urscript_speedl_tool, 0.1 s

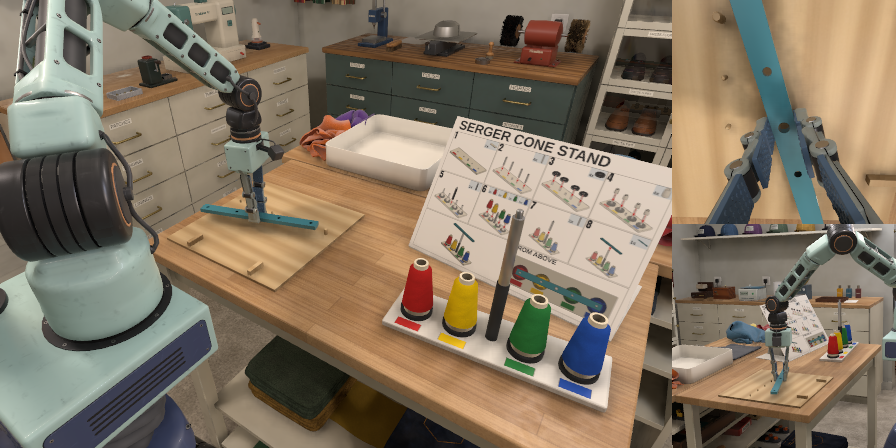R -201 542 905, 0 100 0, -31 0 -95, 23. Base. Camera 597, -1 54 84, 100 3 0

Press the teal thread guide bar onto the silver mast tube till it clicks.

speedl(in_tool([0.166, 0.061, -0.177, 0.02, 0.01, 0.09]), a=5)
rq_move(252)
set_base([0.000, 0.000, 0.00])
